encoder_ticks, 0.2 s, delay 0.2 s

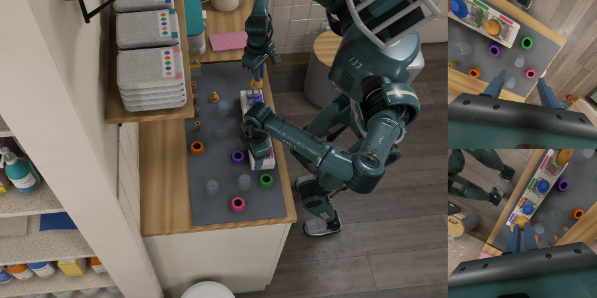R joints 114 16 -93 91 -61 91 -61, 405 4 1120, -9 7 -99, 70 72 -1, 10. L joints 125 54 -114 98 110 -92 55, 457 287 1089, 0 -1 -100, -26 97 0, 64. Torso joints 400. Base. Camera 627 984 2290, -6 -52 -85, -100 9 1
3348,2229,995,3079,1356,3087,1359,10,3466,2660,749,3167,3304,1005,2679,64,400,0,0,2048

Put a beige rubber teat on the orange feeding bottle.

3305,2187,967,3075,1318,3030,1377,7,3458,2669,743,3152,3292,1001,2664,64,401,0,0,2048
